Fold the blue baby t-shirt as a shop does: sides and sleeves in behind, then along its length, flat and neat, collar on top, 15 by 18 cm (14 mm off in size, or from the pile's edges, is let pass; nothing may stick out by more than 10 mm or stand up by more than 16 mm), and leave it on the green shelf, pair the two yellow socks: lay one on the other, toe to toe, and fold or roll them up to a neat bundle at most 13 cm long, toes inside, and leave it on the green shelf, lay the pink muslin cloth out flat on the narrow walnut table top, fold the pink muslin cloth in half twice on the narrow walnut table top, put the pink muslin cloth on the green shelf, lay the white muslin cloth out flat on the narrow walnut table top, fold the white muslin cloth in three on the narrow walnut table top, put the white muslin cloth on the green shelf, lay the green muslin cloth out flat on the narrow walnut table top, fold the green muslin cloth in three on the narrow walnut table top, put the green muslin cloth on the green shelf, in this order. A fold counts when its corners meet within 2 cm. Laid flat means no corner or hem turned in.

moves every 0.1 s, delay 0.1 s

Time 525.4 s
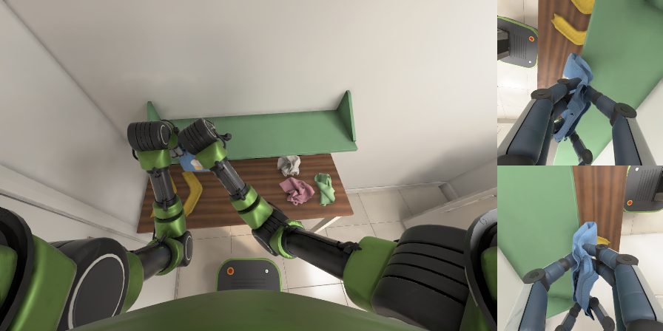C559 R462646354492598517503518402002t500492643i512511645m488511645e518644277 L436643352505598518476484596000t500511646i512494648m488496646e443655267

hold
R502499498 L502499498
hold
L503498498
L502498498
hold
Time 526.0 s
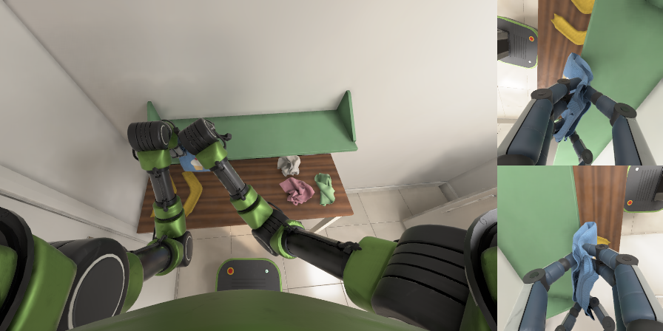C559 R462646353492598517503518402002t500492643i512511645m488511645e519644277 L436643352505598518476484596000t500511646i512494648m488496646e443655267

L501499499
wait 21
R502499500499500500500 L501499500
R501499502 L501499502499501499500
R501499506498500500500 L501500506
